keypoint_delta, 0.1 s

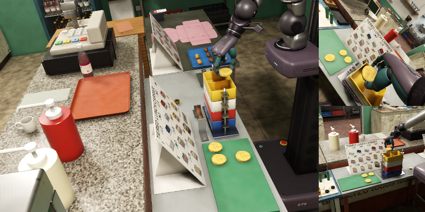R 184 580 1045, 1 100 0, -89 0 -46, 33, tips 15 13 124, 15 78 125, 6 45 63, -10 42 56, -22 41 51. Base. Camera 872, -7 56 82, 99 13 0

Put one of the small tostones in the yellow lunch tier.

R495503522483501497512500506t500512499i501488498m500500500r500500500l501500500 B500500500
